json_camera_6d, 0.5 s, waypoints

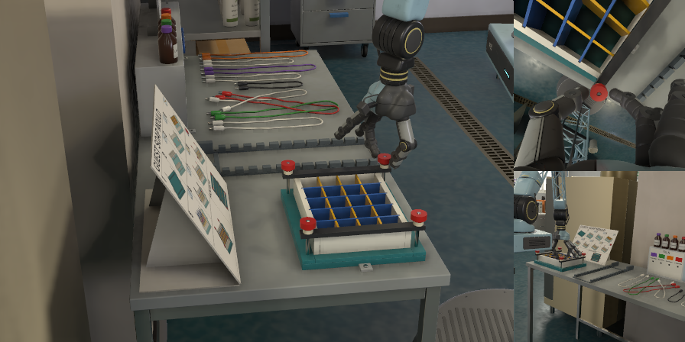R 290 -40 1757, -2 88 48, -61 -39 69, 36, tips 0 -31 176, 30 121 161, 0 28 178, -30 113 167. Base. Camera 1736, -2 -90 -44
{"arm": {"position": [0.290, -0.040, 1.757], "rotation": [-0.793, 0.279, -0.541, -0.609, -0.390, 0.691], "gripper": 0.036, "thumb": [0.000, -0.031, 0.176], "index": [0.030, 0.121, 0.161], "middle": [0.000, 0.028, 0.178], "ring": [-0.030, 0.113, 0.167]}, "base": [0.000, 0.000, 0.000]}

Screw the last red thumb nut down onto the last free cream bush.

{"arm": {"position": [0.290, -0.039, 1.756], "rotation": [0.204, 0.424, -0.882, -0.978, 0.059, -0.198], "gripper": 0.036, "thumb": [0.000, -0.031, 0.176], "index": [0.030, 0.126, 0.156], "middle": [0.000, 0.028, 0.178], "ring": [-0.030, 0.125, 0.157]}, "base": [0.000, 0.000, 0.000]}
